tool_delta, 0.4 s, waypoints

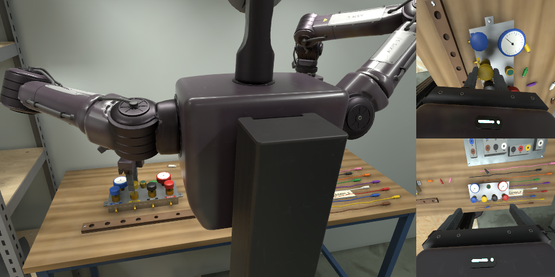R 324 329 944, 0 100 0, 98 0 20, 110. L -263 577 850, 1 100 0, 5 0 100, 34. Base. Camera 673, 0 42 91, 100 -1 0

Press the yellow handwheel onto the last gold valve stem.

R500500500 L500499504500500500489 B500500500
